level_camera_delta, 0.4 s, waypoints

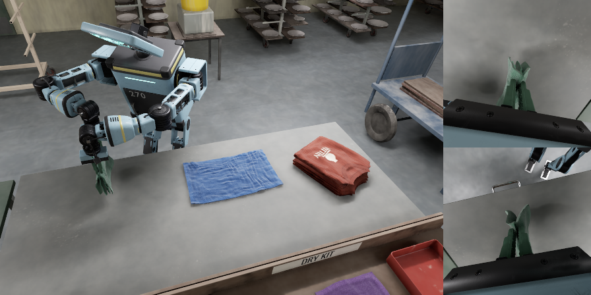R -592 1010 1153, -1 100 -2, 95 2 30, 8. L -535 1011 972, -2 100 -1, -95 -2 -31, 8. Base. Camera 2004, 2 66 75, 100 -3 0

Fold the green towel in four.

R464512490495500518499 L465512489493500518499 B500500500
